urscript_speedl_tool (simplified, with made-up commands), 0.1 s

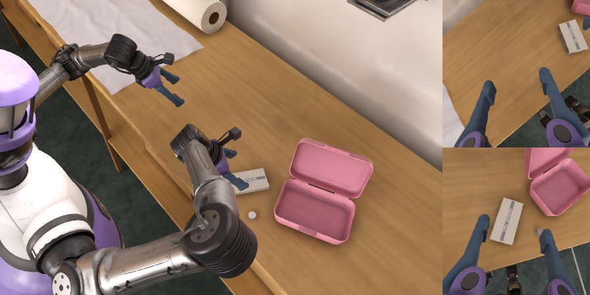R 46 849 559, 57 81 17, 27 2 -96, 94. L -133 774 793, 60 79 13, 21 0 -98, 82. Camera 970, 0 80 60, 100 0 0

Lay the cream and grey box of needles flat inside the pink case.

right: speedl(in_tool([-0.020, -0.070, 0.124, -0.08, -0.05, 0.08]), a=5)
right: rq_move(15)
left: speedl(in_tool([0.000, 0.000, 0.000, 0.00, 0.00, 0.00]), a=5)
left: rq_move(45)
